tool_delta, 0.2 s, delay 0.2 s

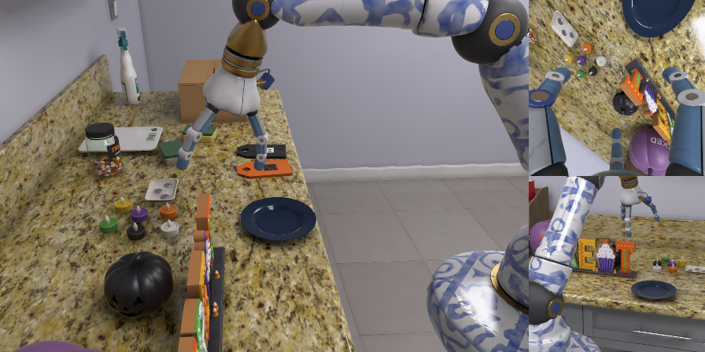R -82 317 663, -30 95 10, 37 21 -91, 140, tips 0 -78 146, 67 39 147, -67 39 147. Camera 545, 0 49 87, 100 0 0

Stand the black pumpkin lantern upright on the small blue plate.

R425519522502489468501t500500500i500500500m500500500
